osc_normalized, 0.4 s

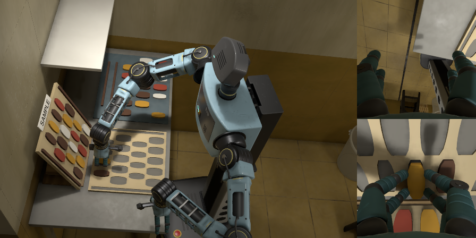R 516 -76 42, 0 0 -100, 22 98 0, 23, tips 19 -20 131, 19 19 131, -19 20 131, -19 -20 131. L 322 272 171, 0 0 -100, 0 -100 0, 112, tips 19 66 131, 19 -66 131, -19 -66 131, -19 66 131. Base. Camera 524 830 1628, -20 -55 -81, -97 20 11

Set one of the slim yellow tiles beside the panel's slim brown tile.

[-0.006, -0.007, 0.002, 0.000, 0.000, 0.000, 0.85, 0.000, 0.000, 0.000, 0.000, 0.000, 0.000, 0.000, 0.000, 0.000, 0.000, 0.000, 0.000, 0.000, 0.000, 0.000, 0.000, 0.000, 0.000, -1.00, 0.000, 0.000, 0.000, 0.000, 0.000, 0.000, 0.000, 0.000, 0.000, 0.000, 0.000, 0.000, 0.000, 0.000, 0.000]
